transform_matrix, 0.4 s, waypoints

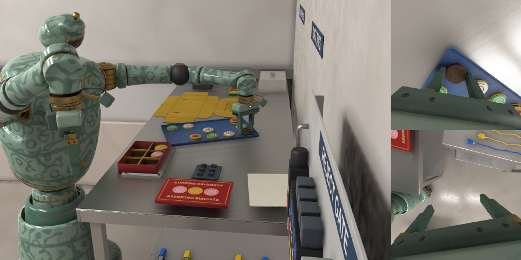R 641 -437 269, 0 1 -100, 71 -70 -1, 110. L 640 496 21, 1 -1 -100, -41 -91 0, 48. Base. Camera 1315 -1041 651, -48 80 -35, 86 50 -3
right matrix: 0.701 0.713 0.000 0.641 0.713 -0.701 0.008 -0.437 0.006 -0.006 -1.000 0.269; gripper: 0.110
left matrix: 0.911 -0.413 0.011 0.640 -0.413 -0.911 -0.010 0.496 0.014 0.004 -1.000 0.021; gripper: 0.048
base: 0.000 0.000 0.000

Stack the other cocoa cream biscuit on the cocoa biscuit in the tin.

right matrix: 0.697 0.717 0.011 0.640 0.717 -0.697 0.008 -0.437 0.014 0.003 -1.000 0.268
left matrix: 0.907 -0.421 0.004 0.640 -0.421 -0.907 -0.011 0.496 0.008 0.008 -1.000 0.033; gripper: 0.043
